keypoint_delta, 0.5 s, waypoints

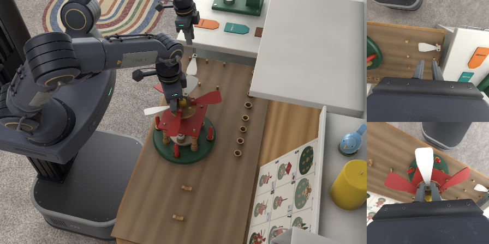R -58 903 726, 1 100 -1, -25 1 97, 14. L 0 950 1070, 14 99 -4, 25 0 97, 20. Base. Camera 1106, -2 81 59, 100 3 0

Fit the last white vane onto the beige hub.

R500500499504500486496500515 L500500500502500509498500491 B500499499
